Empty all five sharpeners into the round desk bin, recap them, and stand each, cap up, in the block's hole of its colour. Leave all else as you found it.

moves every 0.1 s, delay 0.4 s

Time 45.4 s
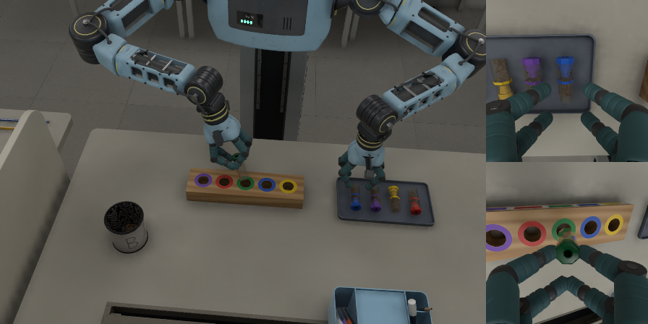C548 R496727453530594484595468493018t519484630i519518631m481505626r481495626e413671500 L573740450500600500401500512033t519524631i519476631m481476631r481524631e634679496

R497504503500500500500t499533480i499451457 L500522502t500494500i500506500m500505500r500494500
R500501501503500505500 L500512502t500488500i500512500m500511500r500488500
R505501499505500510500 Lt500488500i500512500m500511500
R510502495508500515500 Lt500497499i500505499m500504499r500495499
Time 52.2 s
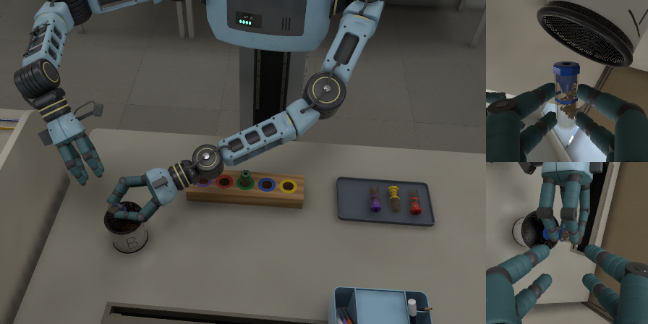C548 R418705424542575449520437425036t519474631i519526631m481526631r481474631e394666529 L432721414411522459546538420017t518516629i519483631m481483630r481516630e547690471

R505505497 L502499501558486527500
R504504497 L501499502561485529500
R504504498 L501499502562484529500
R503503498 L501499502562484529500
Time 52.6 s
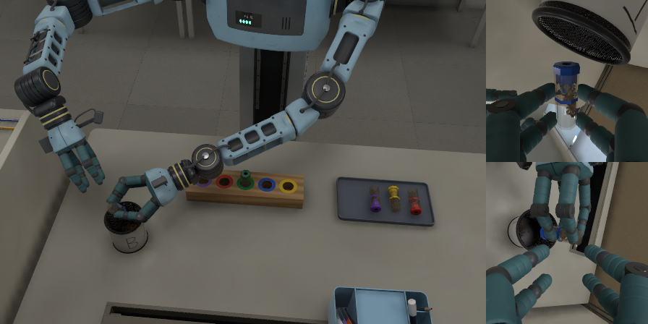C548 R419708422542575449519437425036t519474631i519526631m481526631r481474631e395666527 L432721414411523459546554430017t518516629i519483631m481483630r481516630e547690471

R503502499 L502499501563484529500
R503501499 L502499501562485529500
R503501500 L502499501562485529500
L501499502553487524500
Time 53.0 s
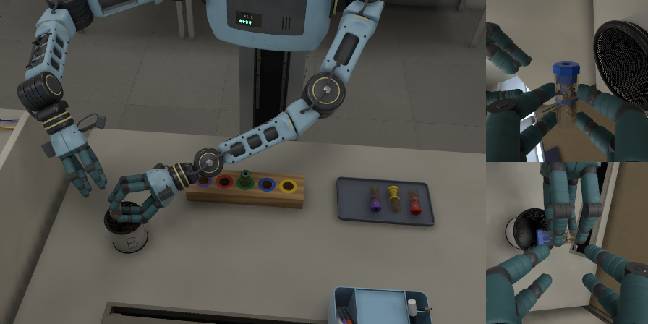C548 R420710421542575449519437425036t519474631i519526631m481526631r481474631e396667526 L432721414411522459528596492017t518516629i519483631m481483630r481516630e547691472

L501498502534491516500
R501499501
hold
L502499502
